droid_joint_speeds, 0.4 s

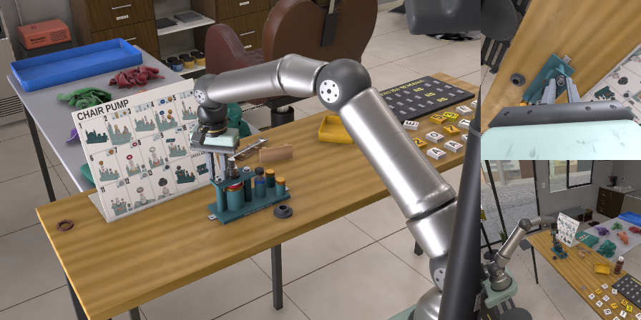R joints -8 43 12 69 -9 69 -114, 652 160 125, 0 0 -100, 72 69 0, 20. Torso joints 503. Base. Camera -428 675 861, 76 -41 -51, -50 -86 -6

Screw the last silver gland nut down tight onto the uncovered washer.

[-0.01, 0.01, -0.02, 0.01, 0.01, -0.02, -0.43, 0.82, 0.001, 0.000, 0.000, 0.000]
